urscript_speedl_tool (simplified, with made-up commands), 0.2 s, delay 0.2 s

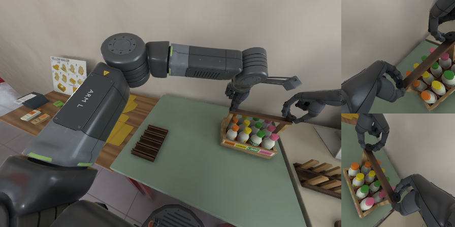R 451 316 301, 1 100 -1, -20 1 98, 22, tips 14 28 125, 24 66 125, 7 66 125, -10 40 66, -21 39 59. L 262 315 370, 0 100 0, -50 0 -86, 22, tips 16 -28 125, 24 -65 126, 6 -65 125, -10 -40 66, -22 -39 59. Base. Camera 513, -2 69 72, 100 2 0

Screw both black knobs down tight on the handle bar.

right: speedl(in_tool([-0.002, 0.001, 0.003, 0.03, 0.01, 1.64]), a=5)
right: rq_move(237)
right: set_thumb([0.000, 0.000, 0.000])
right: set_index([0.000, 0.000, 0.000])
right: set_middle([0.000, 0.000, 0.000])
right: set_ring([0.000, 0.000, -0.009])
right: set_little([-0.001, 0.000, -0.007])
left: speedl(in_tool([0.001, 0.000, 0.000, 0.00, 0.01, 1.68]), a=5)
left: rq_move(238)
left: set_thumb([-0.005, 0.002, -0.002])
left: set_index([0.001, 0.005, -0.001])
left: set_middle([0.000, 0.000, 0.000])
left: set_ring([0.000, 0.000, -0.014])
left: set_little([0.000, 0.000, 0.000])
set_base([0.000, 0.000, 0.00])
